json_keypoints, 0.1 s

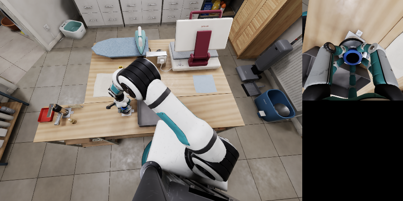R 281 510 116, 0 0 -100, 100 -3 0, 48, tips 0 -32 146, 31 -11 147, 19 26 147, -18 25 146, -31 -10 147. Base. Head 17 65. Camera -1 208 1008, 40 12 -91, 29 -96 0
{"arm": {"points": [281.5, 509.8, 236.4, 247.4, 510.7, 116.4, 315.2, 508.9, 116.3], "thumb": [0.0, -32.3, 146.4], "index": [30.9, -10.5, 147.1], "middle": [18.9, 26.0, 146.8], "ring": [-18.4, 25.3, 146.4], "little": [-30.7, -9.7, 147.1]}, "base": [0.0, 0.0, 0.000], "head": [0.290, 1.141]}

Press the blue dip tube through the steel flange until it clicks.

{"arm": {"points": [281.4, 509.7, 240.2, 247.3, 510.6, 120.3, 315.3, 508.8, 120.2], "thumb": [0.0, -33.3, 145.4], "index": [30.6, -9.9, 146.4], "middle": [18.0, 25.8, 146.2], "ring": [-17.6, 25.2, 145.9], "little": [-30.4, -9.4, 146.6]}}
